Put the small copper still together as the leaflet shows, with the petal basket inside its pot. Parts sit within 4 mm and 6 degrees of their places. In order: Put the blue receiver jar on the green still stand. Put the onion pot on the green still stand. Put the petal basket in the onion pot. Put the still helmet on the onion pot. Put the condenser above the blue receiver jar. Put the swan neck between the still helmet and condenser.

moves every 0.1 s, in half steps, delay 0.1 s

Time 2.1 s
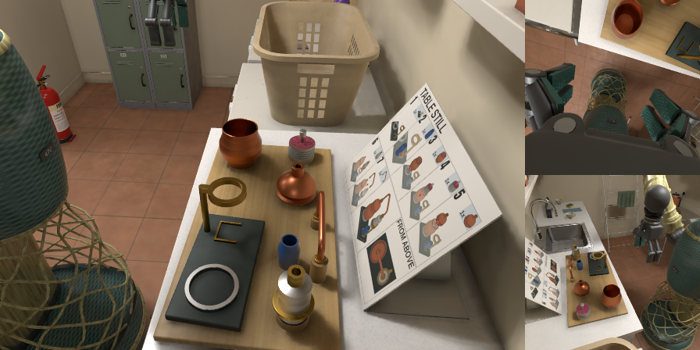C539 R452577465500600500492500400112e392505362

hold
R504506494500502498500
R514516484500506494500
R528530472498514488500
R542544462496520482493
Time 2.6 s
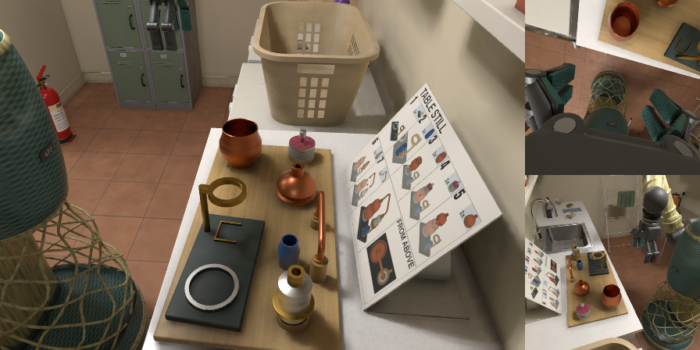C539 R454579463503600500489500401112e391505361

R554554456496524478500e486492498
R562558452494526476490e488492506
R564560448492528476500e488488518
R564558450492528476489e488486530
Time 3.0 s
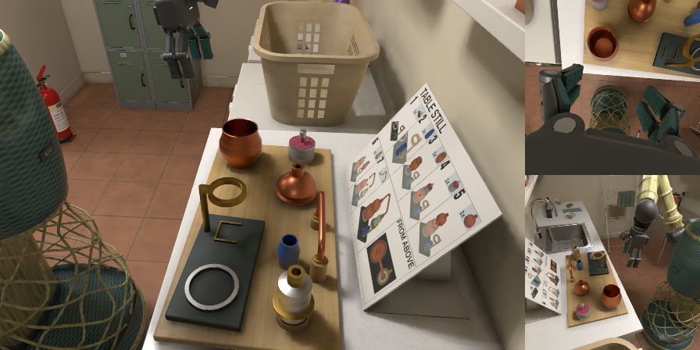C539 R466591453518598495471500404094e389504361

R562556450490528476500e490484540
R562558448488528476490e494486552
R560560446488526476500e500486562
R560558446486526476491e504488570
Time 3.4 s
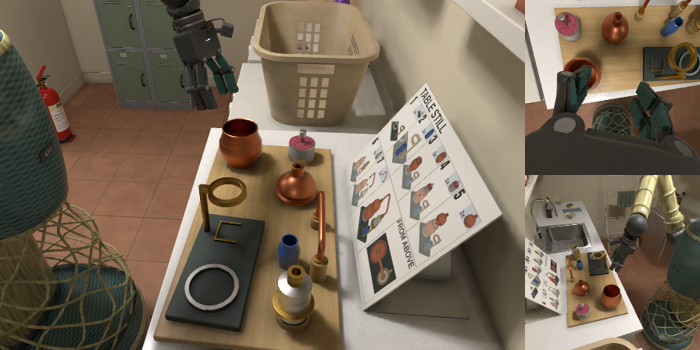C539 R479604442532593483452500412075e388501369

R558556444484528476500e510492580
R556558442484528478500
R558558440484528480500
R556556440482528480500
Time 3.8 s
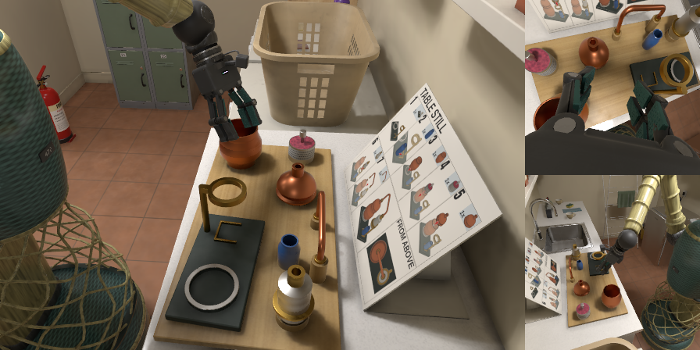C539 R492616429540585466435500424066e390500384

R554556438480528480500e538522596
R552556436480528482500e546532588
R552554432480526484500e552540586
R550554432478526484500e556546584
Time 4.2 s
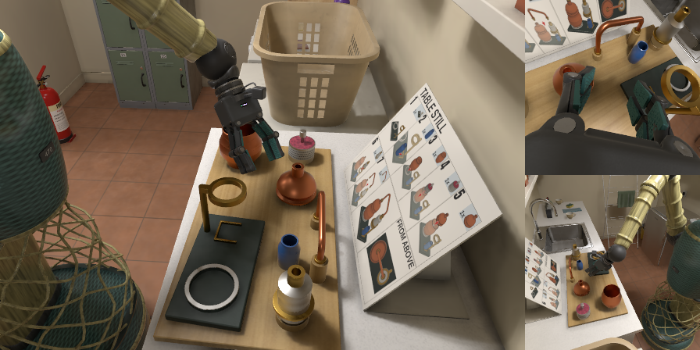C539 R503628416541574447421500439066e399504403

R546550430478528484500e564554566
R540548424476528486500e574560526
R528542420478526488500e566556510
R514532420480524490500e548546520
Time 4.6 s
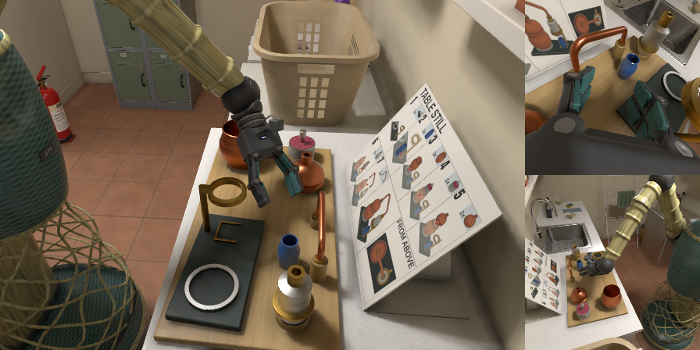C539 R512639400535560428410500456066e412515414

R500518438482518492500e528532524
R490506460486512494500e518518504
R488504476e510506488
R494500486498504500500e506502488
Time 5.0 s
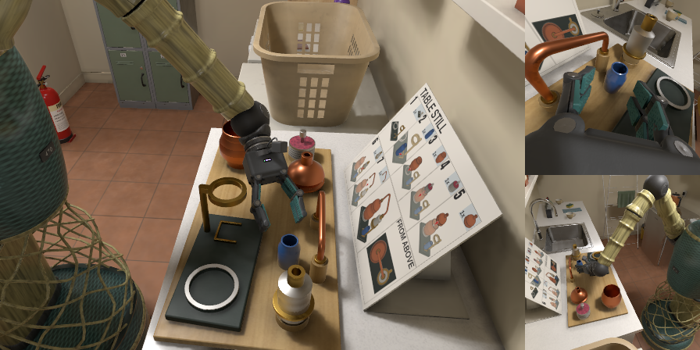C539 R512642388529550418406500467066e419522416

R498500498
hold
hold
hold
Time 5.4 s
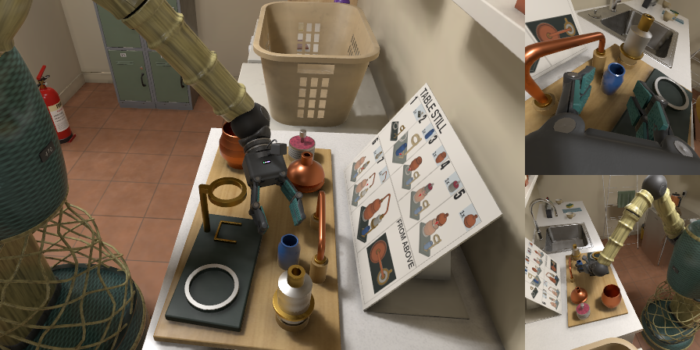C539 R512643387528550418405500468066e420522415

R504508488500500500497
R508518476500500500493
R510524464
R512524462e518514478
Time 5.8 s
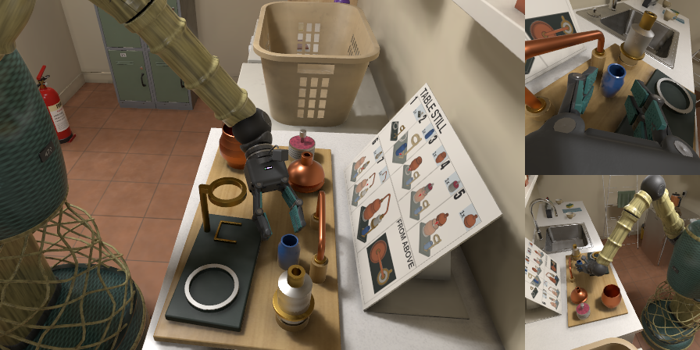C539 R513645384527550418405500468059e422524414

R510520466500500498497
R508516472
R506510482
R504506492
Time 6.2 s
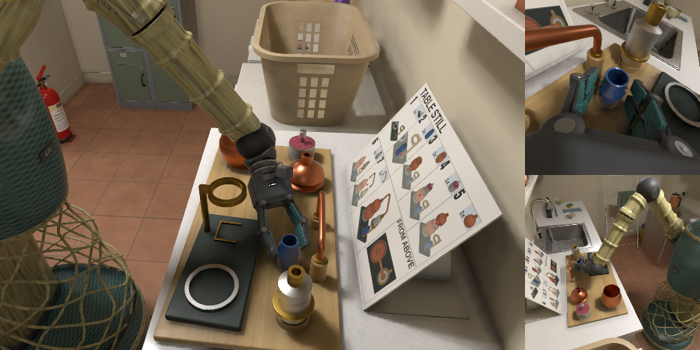C539 R515649377528550418405500468056e425527411

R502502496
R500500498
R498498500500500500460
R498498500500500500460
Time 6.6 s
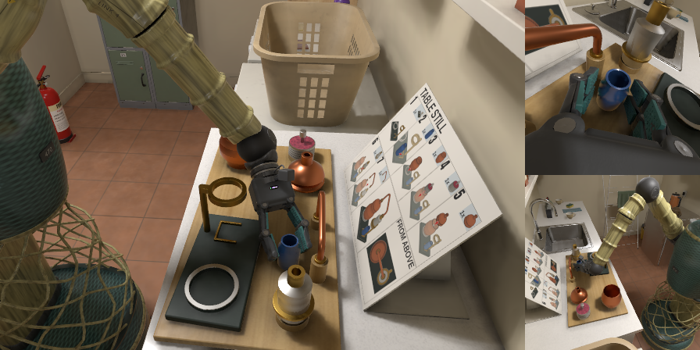C539 R516650376528550418405501468056e426527410

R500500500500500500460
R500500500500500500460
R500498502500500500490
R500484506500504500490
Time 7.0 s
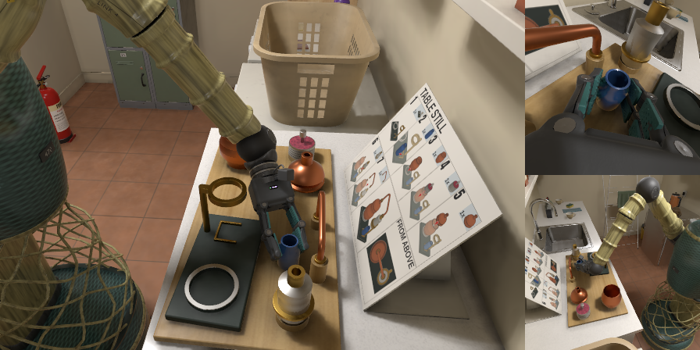C539 R515650376528550418405501468043e425527410

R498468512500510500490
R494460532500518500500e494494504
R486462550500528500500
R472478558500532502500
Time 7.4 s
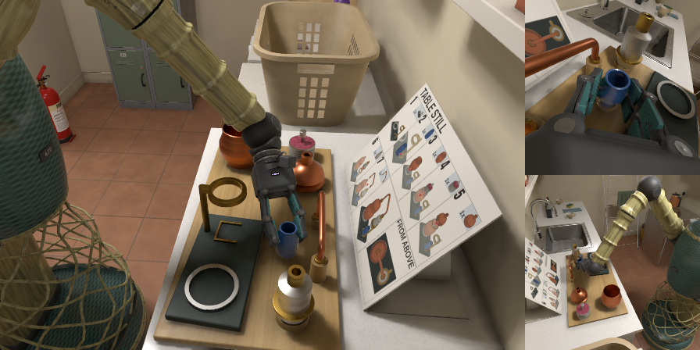C539 R514643381520550416403501478043e424526411

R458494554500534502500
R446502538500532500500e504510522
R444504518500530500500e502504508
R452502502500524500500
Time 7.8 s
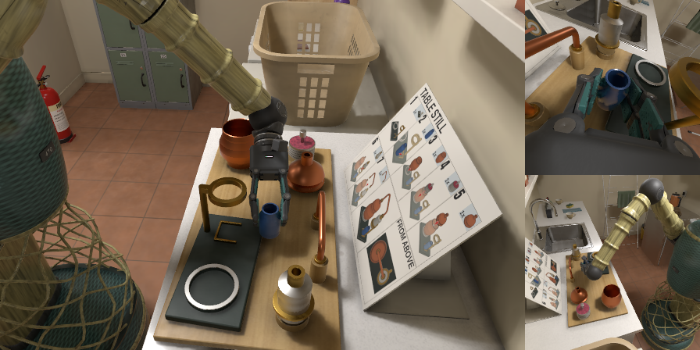C539 R505642390499551414400500501043e424527417

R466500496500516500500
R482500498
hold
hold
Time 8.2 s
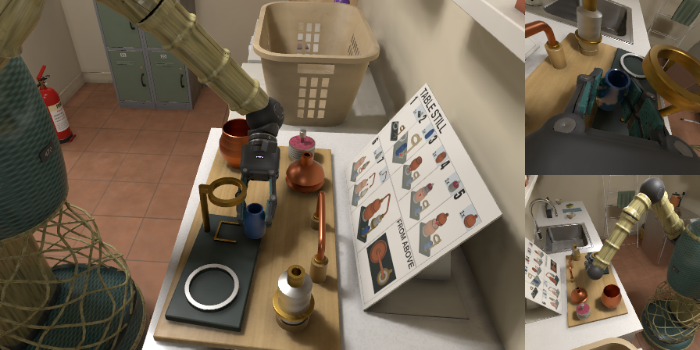C539 R499642390491551414401500510043e424526417

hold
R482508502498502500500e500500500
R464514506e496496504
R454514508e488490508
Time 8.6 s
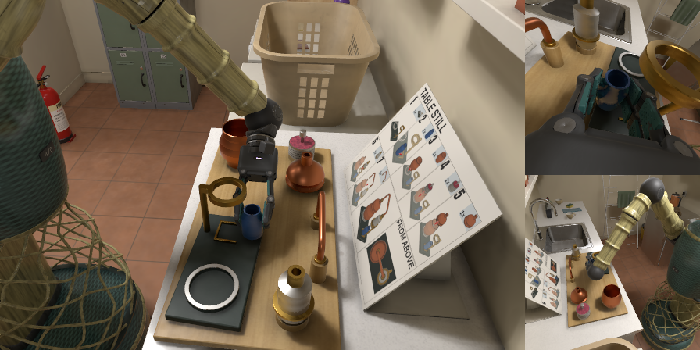C539 R497643390490550414401500511043e424526417

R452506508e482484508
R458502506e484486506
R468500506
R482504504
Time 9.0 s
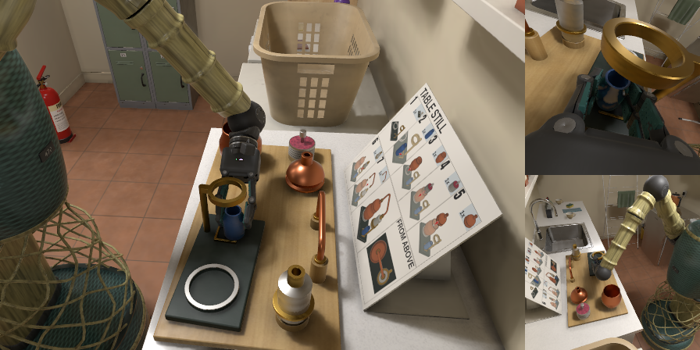C539 R488645391491550414401501511043e420524419

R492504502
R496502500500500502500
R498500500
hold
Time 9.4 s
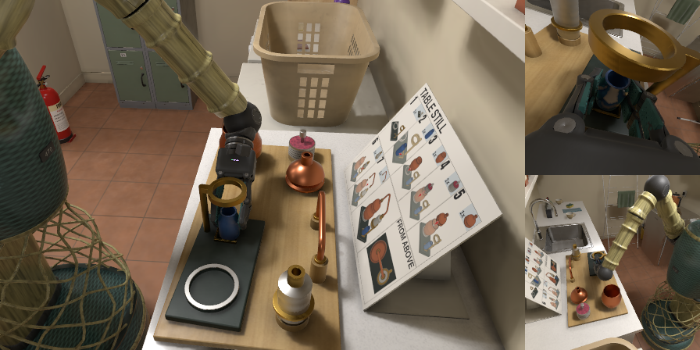C539 R486645392490550414401500511043e420523419

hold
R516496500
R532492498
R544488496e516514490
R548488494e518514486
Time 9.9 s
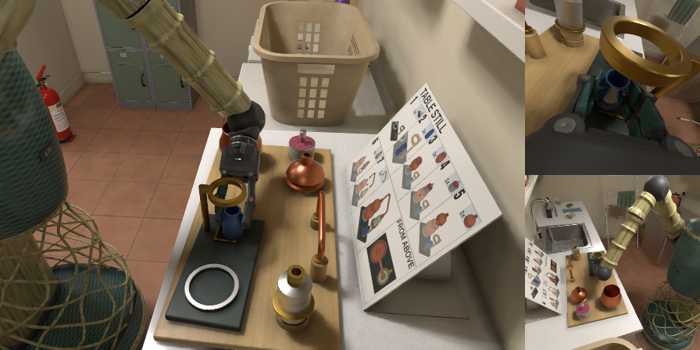C539 R489645392490550414401499511043e421524419

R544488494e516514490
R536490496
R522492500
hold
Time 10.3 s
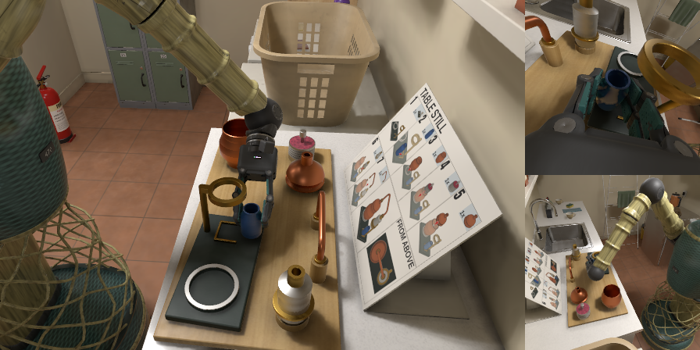C539 R498642391490550414401499511043e424527417

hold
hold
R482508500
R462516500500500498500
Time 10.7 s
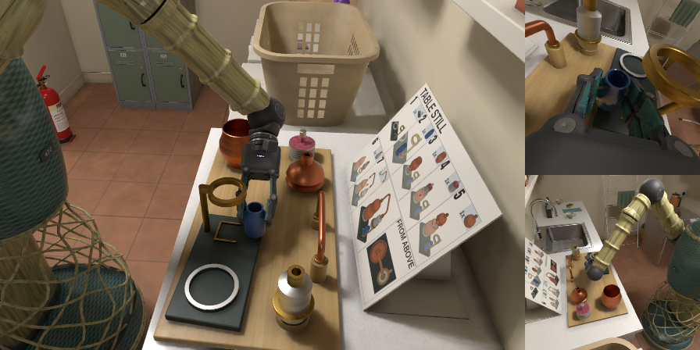C539 R499642391490550414401500511043e424527417

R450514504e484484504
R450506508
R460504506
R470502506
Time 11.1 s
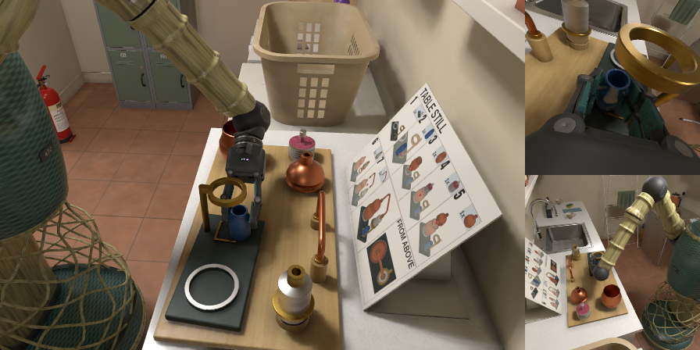C539 R490645391491550414401501511043e421524419

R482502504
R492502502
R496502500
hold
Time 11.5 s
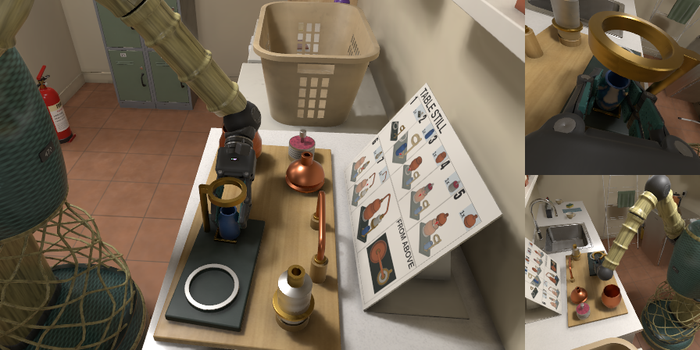C539 R486645392491550414401501511043e419523420

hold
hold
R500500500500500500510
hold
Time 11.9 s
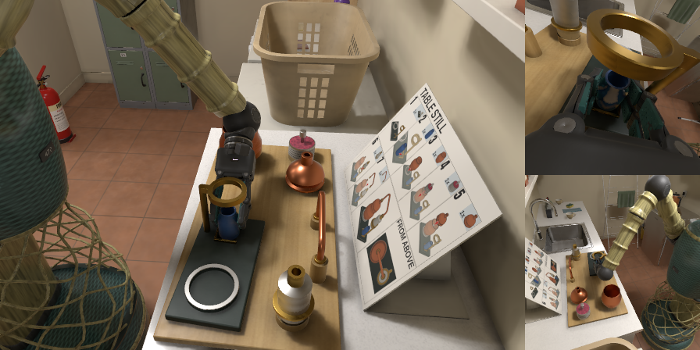C539 R486645392491550414401500511043e419523420

hold
hold
R500494510
R502486524e496496502
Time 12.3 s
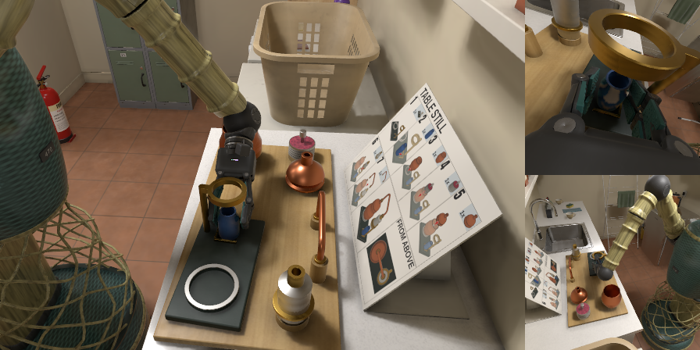C539 R486645392491550414401500511053e419523420

R504474540502500500500e490492502
R506466548506500500500e484486502
R510458552516500498510e476476486
R516450552526498498500e472464456
